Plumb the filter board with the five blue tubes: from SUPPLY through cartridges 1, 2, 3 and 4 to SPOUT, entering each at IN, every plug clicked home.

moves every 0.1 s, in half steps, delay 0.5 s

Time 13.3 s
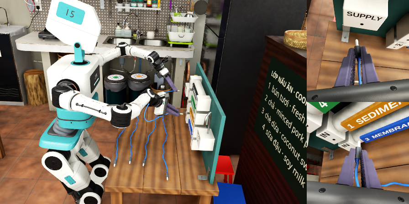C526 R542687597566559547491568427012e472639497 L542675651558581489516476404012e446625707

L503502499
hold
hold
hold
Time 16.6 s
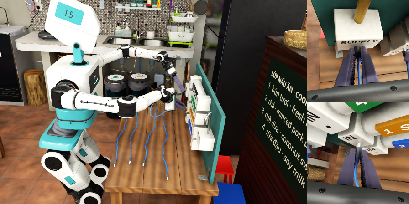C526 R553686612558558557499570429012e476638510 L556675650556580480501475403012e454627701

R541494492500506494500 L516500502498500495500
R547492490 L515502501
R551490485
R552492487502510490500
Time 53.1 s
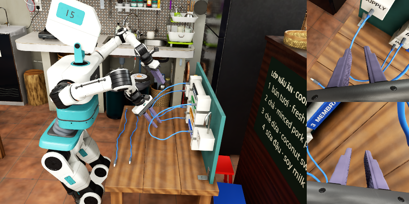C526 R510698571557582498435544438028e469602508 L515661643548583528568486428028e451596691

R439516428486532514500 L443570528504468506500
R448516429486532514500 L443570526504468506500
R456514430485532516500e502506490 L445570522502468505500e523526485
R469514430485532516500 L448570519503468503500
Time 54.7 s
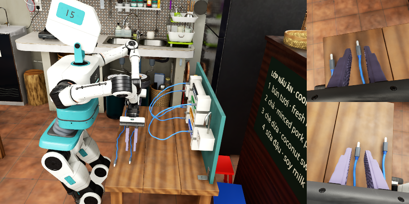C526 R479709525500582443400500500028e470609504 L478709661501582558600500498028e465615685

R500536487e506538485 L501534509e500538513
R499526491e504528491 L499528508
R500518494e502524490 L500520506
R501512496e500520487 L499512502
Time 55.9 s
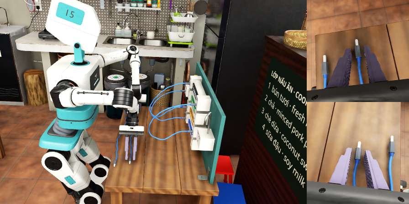C526 R478721521500582442400500500028e472622499 L478721664500582557600500499028e466624687

hold
L499504502
hold
hold
R504490500503494497500 L502490501496506499500
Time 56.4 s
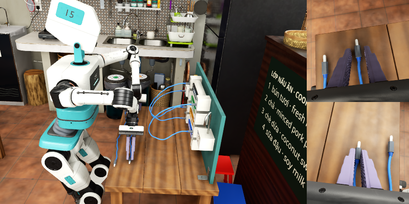C526 R478721521500581442400500500012e472622500 L478721664500582557600500500016e466624687

R506474500505486491500 L503474499495512496500
R506462500507478488500 L505458498493518491500
R509458499509472486500 L510448495491524490500
R512456496509470486500 L518440492491528490500
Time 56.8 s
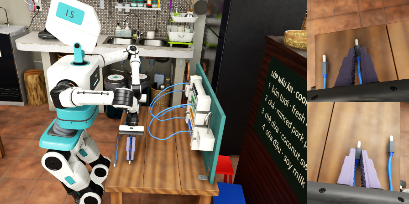C526 R478721521500581442400500500012e472622500 L478721664501582557600500500012e466624687

R516458491510470485500 L524434488491528490500
R525460490510468485500 L532430482491530490500
R535462492511468487500e451486430 L539426476491530490500
R546462492511468487500e445506419 L542426467489530489500
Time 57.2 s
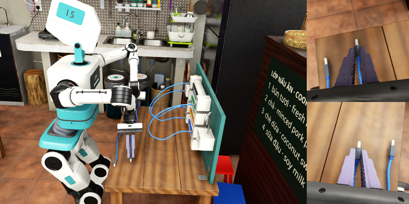C526 R480715521513584447401507487012e469614494 L479714664511584553599495489012e460619694

R554464493511468487500e440520415 L547426460489532489500
R558466494511468487500e436526420 L552428460489532489500
R557470496511468487500e434528430 L554432458489532489500
R556472498509466486500e434534437 L555436457489534489500
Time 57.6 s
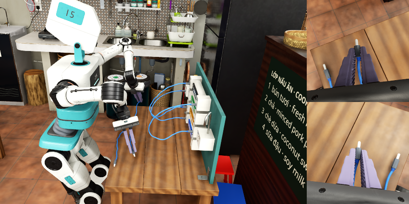C526 R484705519534585460409520465012e459608481 L485699660528587541593486467012e449612701

R558474498509466486500e437534446 L556440455489532489500
R557480502511466489500 L559442456490532488500
R555484506510466491500 L561446457490534488500
R556488510510466491500 L563450457489534489500e499498497
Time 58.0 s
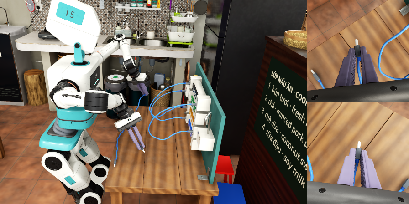C526 R496698518550584478422532447012e445613463 L496683652543587525581475448012e443608705

R556490517511466489500 L566452456489532489500e504496495
R558496522508464490500 L568456455490534488500e508500495
R560504529508464490500 L566464454492534488500
R562512538506466489500e528518511 L566476454492534488500
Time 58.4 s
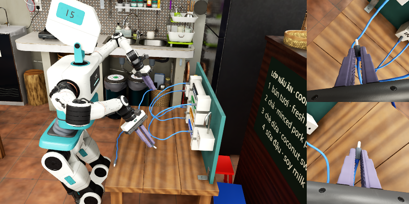C526 R509692518560580499441543432012e433619454 L509669642554584506563464431012e440608706

R562522545505468491500 L563490453490534488500
R561536553505470493500 L557510451490532488500
R557548558503474493500 L551530451491530490500
R550556555503478493500 L545542453493526491500
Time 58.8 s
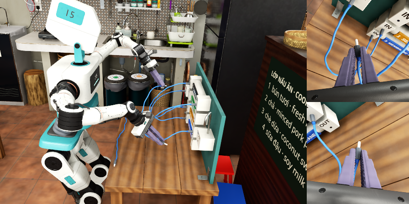C526 R522691522563575521465552422012e432621453 L523659632559579485541455421012e443607704

R544552549502482494500 L539544459495522492500
R533536532500488496500e537520531 L529532475496514494500
R522520517499492497500e523520519 L520518486497508497500
R510508508e510514508 L508508495
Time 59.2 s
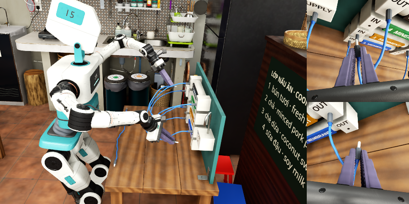C526 R536697532561570538487556418012e444624460 L537658621559573465517447417012e449611701

Re505506504
L500502500
hold
L500500500
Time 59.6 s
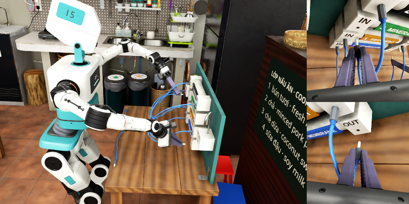C526 R545706541559567546499557418012e453629467 L545666614557568454502443418012e454616698

hold
hold
hold
hold
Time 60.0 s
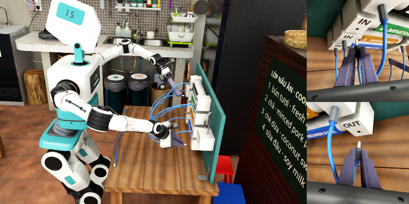C526 R545707541558567546500557418012e454629467 L545667613557568453501443418012e455617698

R510498502502498501500 L511496498501500498500
R522494504 L522494493500500496500
R526496505 L526498495500500496500
R523500502 L523500500
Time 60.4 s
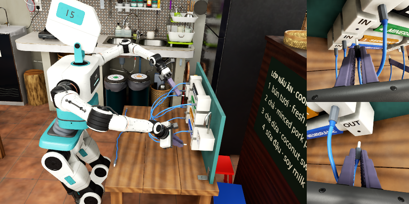C526 R545707541558567546500557418012e454629467 L545667613557568453501443418012e455617698

R519500501501500498500 L519498501
R516500497 L515498499
R513498499 L513498500
R511498500499502497500 L510498502501498498500
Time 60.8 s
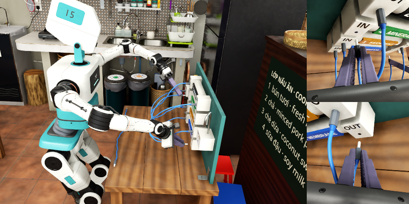C526 R548706542557567548501558418012e455630469 L548666612558567453500443418012e456617697

R507498498
L506498502
hold
hold
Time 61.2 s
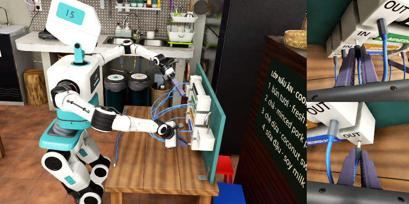C526 R552706542558566548501558419012e457632470 L552666612558567453500443418012e458617695

R507500498 L518496503499498497500e505494493
R510500497 L530496505500496496500
R511502498 L535494504500496494500
R511502498 L538492508501496492500
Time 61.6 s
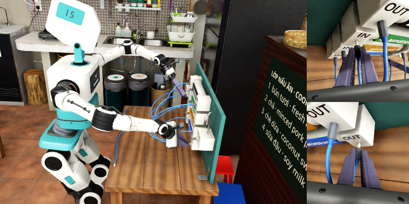C526 R553706542558566547501557418012e457631471 L553666612558567454500443418012e458617695

R513504499 L543488510498494493500
L541488509
L541490509499492487500
R513504499 L542494507498492482500
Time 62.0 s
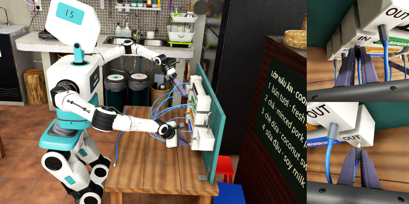C526 R553706542558566547501558418012e457632471 L554666612558567454500443418012e460617693

R522502498 L542492507499494487500
R533502497501502498500 L540492508498496493500
R536498496502504494500 L529496507500496496500
R539492493501506492500 L518500503500498496500
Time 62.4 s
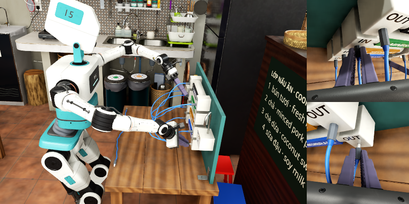C526 R553706542559566547501558418012e458632471 L556666612558567454501443418012e460617692

R544490491 L516502502
R547488488501504492500
R542490490500508489500 L518502503499498497500
R543492493500512487500
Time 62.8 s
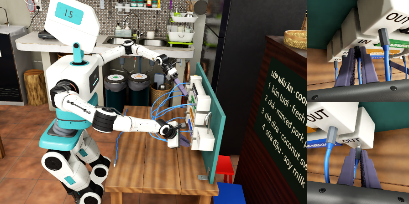C526 R554706542558566547501558418012e458634472 L556666612558567454500443418012e461617692

hold
R540492491501504492500
R526494493502500494500 L514500503
R514498497501500496500 L512500502
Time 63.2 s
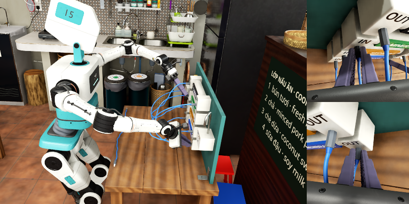C526 R556706542558566547501557418012e459634473 L556666612559567454500443418012e461617692

R511498498 L512498502
R511498498499502497500
hold
hold
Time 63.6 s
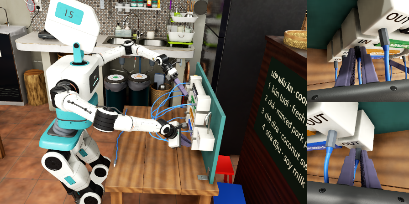C526 R556706542558566547501558418012e459634472 L556666612559567454500443418012e460617692

R503500499501500498500e500496500 L504500501498500499500
R496502500500498500500e499494497 L496502500e497498503
R494502500 L494502500500500500500
hold
